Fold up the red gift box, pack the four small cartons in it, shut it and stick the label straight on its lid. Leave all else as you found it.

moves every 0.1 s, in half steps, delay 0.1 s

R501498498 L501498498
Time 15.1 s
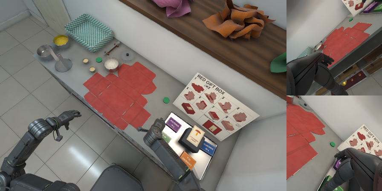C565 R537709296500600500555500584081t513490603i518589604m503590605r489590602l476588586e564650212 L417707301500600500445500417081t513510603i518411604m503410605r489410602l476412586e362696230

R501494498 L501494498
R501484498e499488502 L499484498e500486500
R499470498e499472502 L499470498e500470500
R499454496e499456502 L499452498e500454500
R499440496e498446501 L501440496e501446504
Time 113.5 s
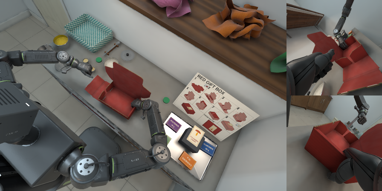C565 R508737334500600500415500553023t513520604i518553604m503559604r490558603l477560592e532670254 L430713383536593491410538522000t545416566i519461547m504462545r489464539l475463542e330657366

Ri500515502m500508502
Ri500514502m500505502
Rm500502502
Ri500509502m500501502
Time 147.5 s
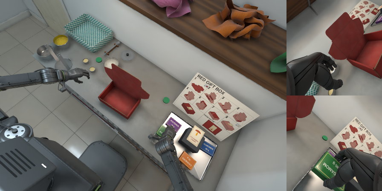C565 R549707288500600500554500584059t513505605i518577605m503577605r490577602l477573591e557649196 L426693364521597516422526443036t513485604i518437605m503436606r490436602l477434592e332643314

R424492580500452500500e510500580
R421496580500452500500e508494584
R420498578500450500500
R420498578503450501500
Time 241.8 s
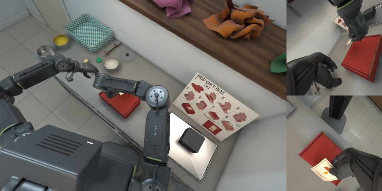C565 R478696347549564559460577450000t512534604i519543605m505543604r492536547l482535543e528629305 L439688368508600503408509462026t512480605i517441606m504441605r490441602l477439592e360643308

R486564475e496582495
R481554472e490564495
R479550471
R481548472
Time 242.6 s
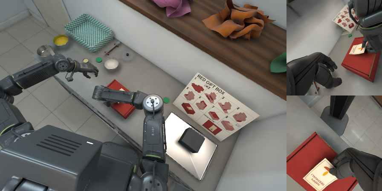C565 R473713340548564560461577449000t512534604i519543605m505543604r492536547l482535543e525646303 L440688368509600503408509462026t512480605i517441606m504441605r490441602l477439592e360643309

hold
hold
L526510496501514502500
L549522497501530504500
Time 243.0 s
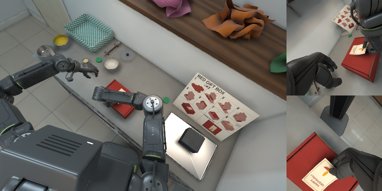C565 R473714340548564560461577449000t512534604i519543605m505543604r492536547l482535543e525646303 L440688368508600503408509463026t512480605i517441606m504441605r490441602l477439592e360643309

L568532496499542504500
L574534496500546506500
L576534496502546506500
L576532496502546506500
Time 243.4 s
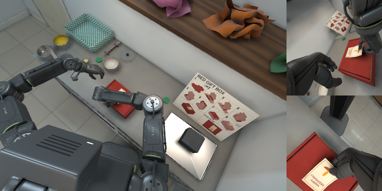C565 R473714340548564560461577449000t512534604i519543605m505543604r492536547l482535543e525646303 L452694367506600501401506488027t512480605i517441606m504441605r490441602l477439592e370648317

L576532496501546504500
L576532496501546504500
L574534496501546504500
L575534494502546506500
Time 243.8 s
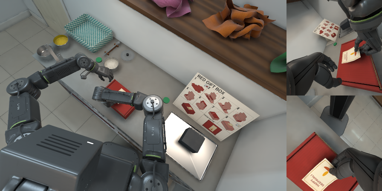C565 R473714340548564560461577449000t512534604i519543605m505543604r492536547l482535543e525646303 L462699367504600500401504512027t512480605i517441606m504441605r490441602l477439592e384653325

L576538487502544506500
L577542479502542506500
L574546461501532504500
L566550442501520502500
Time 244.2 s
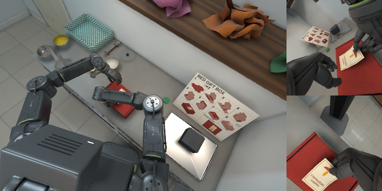C565 R473714340548564560461577449000t512534604i519543605m505543604r492536547l482535543e525646303 L475706365501600500407501537027t512480605i517441606m504441605r490441602l477439592e399657329

L554552436
L540552440e517526495
R502500499 L526548461
R502502501 L513544479
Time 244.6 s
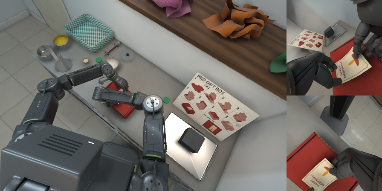C565 R473714340548564560461577449000t512534604i519543605m505543604r492536547l482535543e525647303 L484715356500600500409500542027t512480605i517441606m504441605r490441602l477439592e403662328

L504530493
hold
Lt500499500
Li500499500
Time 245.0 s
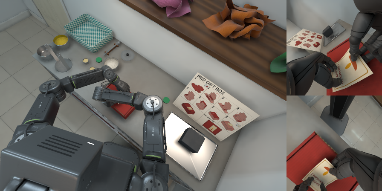C565 R473714340548564560461577449000t512534604i519543605m505543604r492536547l482535543e525647303 L485719354501600500409501542027t512481605i517442605m504442605r490441602l477439592e403663327

hold
hold
Lt501499500i500499500
hold
Lm499499501
Lt501498500i500498501
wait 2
Rt500507498i499497499m500497499
Rt500499500i500499500m500499500
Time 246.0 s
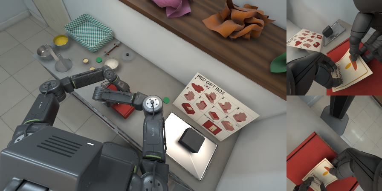C565 R473714340548564560461577449000t512535604i519543605m505543604r492536547l482535543e525647303 L485719354501600500409501542027t512481605i517442605m503442605r490441602l477439592e403663327

Ri500501500m500501500 Li501498500
Rt500498500i500502500m500502500 Lm500499501
Rt500499500i500503500m500503500 Lt501498499i501497500
R502500499t500498500i500504500m500503500 Li500498500
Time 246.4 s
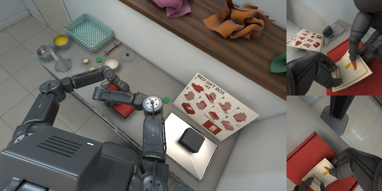C565 R473714340548564560461577449000t513532604i519544605m505545605r492536547l482535543e525647303 L485719355501600500409501542027t512481605i518441605m503442605r490441602l477439592e403663327

Rt500491500i501512500m500510500r500500502l500498502 Lm500498501
Ri501514499m500510500r500499503l500499502 Lt501498500
Rt500492500i500514499r500498506l501498505 Lt501499500
Ri500510499m500504500l500500503 Lm501497501
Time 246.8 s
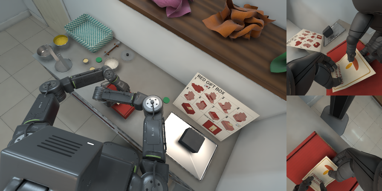C565 R474714341548564560461577449017t512525604i520555605m505555605r492535549l481534544e525647303 L485719354501600500409501542025t513479604i518441605m503442605r490441602l477439592e403663327

Ri500502501m500503501l500500502
Ri500497501m500502500r500500502l500500501 Lt500500501
R495496491i500495501r500500503l501499503 Lt499501501i499499501m500497502
R488496483m500499500 Li499500501
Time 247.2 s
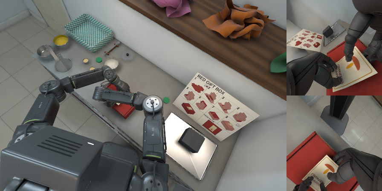C565 R473714340548564560461577449023t512522604i520559605m505558605r492534554l482533548e525647303 L485719355501600500409501542025t514478604i518440605m504441605r490441602l477439592e403663327

R480494475e488494502
R476494470i500499500e484492503 Lt499502500i499500500
R476494468e480488504 Lt499502500
R475494466e480488504 Lt499503500m500496501
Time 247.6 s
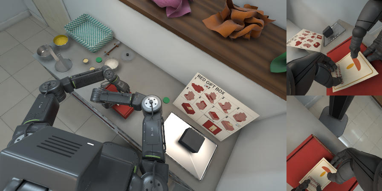C565 R470713336548564560461577449022t512522604i520557605m505557606r492534556l482533550e523646304 L485719354501600500409501542025t513479604i518441606m504442605r490441602l477439592e403663327

R479494473e482490503
R488496483e492490502 Lt498503500
Re496496501
hold
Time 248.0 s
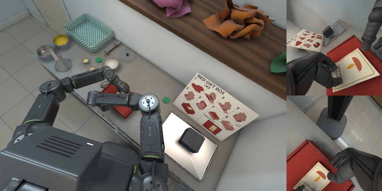C565 R467713332548564560461577449022t512522604i520557605m505557606r492534556l482533550e521644304 L485719354501600500409501542026t513479604i517441605m503442605r490441602l477439592e403663327

Lt499503501
hold
R505496494t500496500i500504500m500504499 L499506498m500496502
R518474469499506502500t500491500i500509500m500509499e526474503 L497496497
R536452441498512507500t500486500i500514500m500514500e553450503 L494484494i501500499
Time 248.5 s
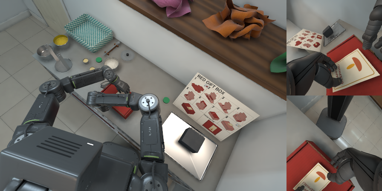C565 R468711330548565559460576449033t512517604i520562605m505562605r492534556l482533550e522643304 L484719354501600500409501542028t512481605i517441606m503440606r490441602l477439592e403663327

R552446432493524512500t500483500i500517500m500517500e573444499 L478480484i501501500m500496501
R560454438491534517500t500483500i500516500m500516500e575442494 L465482475t500499500m500499500
R564464449489540520500m500511500e576436489 L467498474t501498499m500502498
R564468455487544521500e576426483 L476512484m500503499
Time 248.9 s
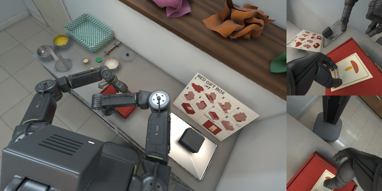C565 R478704320551572547444569455068t512499604i520580605m505580605r492534556l482533550e534633304 L480717351501600500409500542028t512481605i518441606m503439606r490441602l477439592e397662326

R564470457487544521500e577432477 L489520493m500503499
R567470459487546521500e587456469 L499516496
R566470457487546521500e593474461 L501498496
R566470457488546522500 L501482489
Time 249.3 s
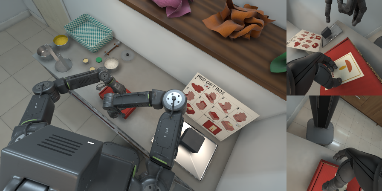C565 R488699313551581529426559467070t512498604i520580605m505581605r492534556l482533550e548624299 L479719351501600500409500542026t513480604i518442606m503441605r490441602l477439592e396663326

R566470457488544522500 L498480471
R566470457487544521500 L496484453
R566470457487544521500 L494500454
R561472460489542520500 L496512466
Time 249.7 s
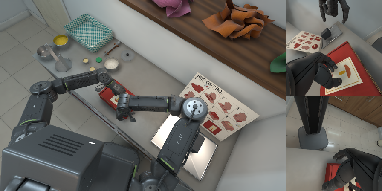C565 R498695306546588513414548482070t512498604i520580605m505581605r492534556l482533550e565623289 L478716345501600500409500542026t513480604i518442606m503441605r490441602l477439592e393662325

R543480470492530515500 L497518484
L500516494
L499500498
R499500498 L493484496
